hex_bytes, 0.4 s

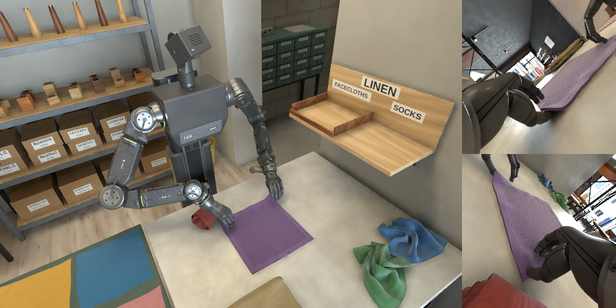R -90 888 757, 10 99 -4, 93 -11 -36, 30, tips 13 18 104, 17 60 105, 3 60 105, -11 61 102, -23 63 92. L 118 883 876, 8 79 -61, -9 61 78, 24, tips 13 -21 105, 17 -58 105, 4 -57 106, -11 -58 102, -23 -59 92. Base. Camera 907, -4 58 81, 100 8 0

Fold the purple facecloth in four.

7F67FA78281C7F081A7C17FE7A47FF8018608007FF8618017FF85C8017FF8538007CF90A6E07847FB7E0A0A7FE8327FF8007CF8068007D58008007D88017FF7D6800800800800
